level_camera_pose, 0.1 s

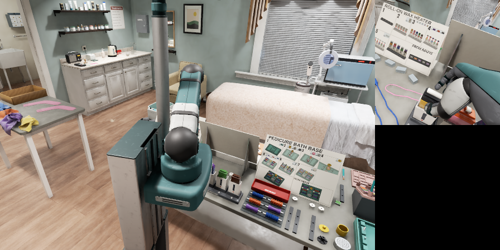R 13 786 1102, -32 92 21, 56 0 83, 23, tips 15 20 124, 15 73 125, 6 43 74. Base. Camera 958, 1 46 89, 100 -1 0
R503697526468592521556500583023t500500500i500500500m500500500 B500500500

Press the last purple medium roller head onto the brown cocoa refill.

R507689525468592523559500581044t500485500i500516500m500500499
